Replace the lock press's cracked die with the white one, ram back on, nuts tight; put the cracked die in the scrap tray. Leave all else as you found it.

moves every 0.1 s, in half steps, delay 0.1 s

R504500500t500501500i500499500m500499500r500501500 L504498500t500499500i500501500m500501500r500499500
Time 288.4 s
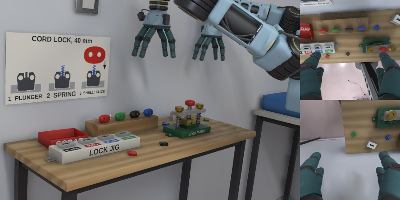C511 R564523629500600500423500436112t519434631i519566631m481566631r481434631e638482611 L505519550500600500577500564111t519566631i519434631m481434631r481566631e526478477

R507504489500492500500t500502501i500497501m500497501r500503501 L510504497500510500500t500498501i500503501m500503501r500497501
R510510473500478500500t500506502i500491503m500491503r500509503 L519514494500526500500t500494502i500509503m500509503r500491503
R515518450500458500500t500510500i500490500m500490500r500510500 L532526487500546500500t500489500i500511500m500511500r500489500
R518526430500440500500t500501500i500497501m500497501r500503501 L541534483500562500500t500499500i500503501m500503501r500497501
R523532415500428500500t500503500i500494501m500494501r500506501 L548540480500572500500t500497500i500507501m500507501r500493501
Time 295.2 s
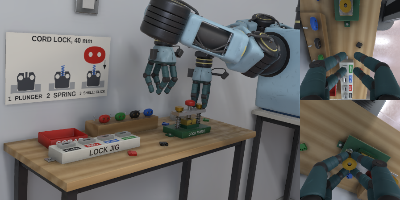C511 R551562580500600500469500405003t519490631i519510631m481507631r481491631e612490623 L511545537500600500569500428014t519515631i519485631m481485631r481515631e507493461

R502500499501492502500i500490495m500490495r500508496
R502498499501450502500r500508496
R503498501501402502500t499506498i500489495m500489495r500509496
R503498501500362500500t499507497m500489495r500511495
R503498501500342500500t499507497i500487494m500489494r500512494
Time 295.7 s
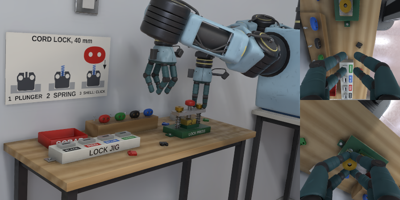C511 R551563580500600500489500401000t519493630i519507630m481505630r481493630e612491623 L511545537500600500569500428014t519515631i519485631m481485631r481515631e507493461

R503498501500336500500t499508496i500486493m500487493r500514493
R503498501500332500500
R503498501500332500500e500516504
R503498501500332500500
R502498499501332502500
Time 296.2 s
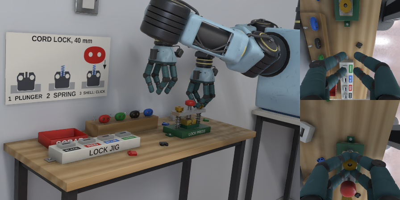C511 R551563580500600500582500442000t519494629i519507630m481505630r481494630e612495625 L511545537500600500569500428014t519515631i519485631m481485631r481515631e507493461

R502498499499332503500
R501498502500330500500
R500498500500330500500
R500498500500330500500
R503498501500332500500
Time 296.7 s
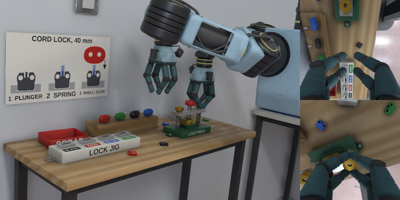C511 R551563580500600500587500549000t519495629i519506630m481505630r481494630e612498626 L511545537500600500569500428014t519515631i519485631m481485631r481515631e507493461

R503498501498332501500e501506502
R500498500499332503500
R500498500498330501500
R500498500500330500500
R500498500500330500500
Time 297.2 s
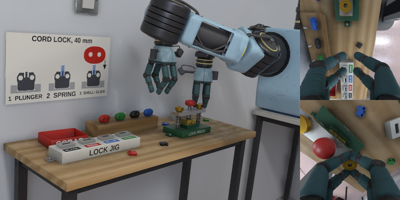C511 R551563580500600500494500600000t519495629i519506630m481504629r481495629e612500626 L511545537500600500569500428014t519515631i519485631m481485631r481515631e507493461

R502498499500332500500
R502498499498332501500
R502498499498332501500
R502498499500330500500
R502496499500338500500r500512494
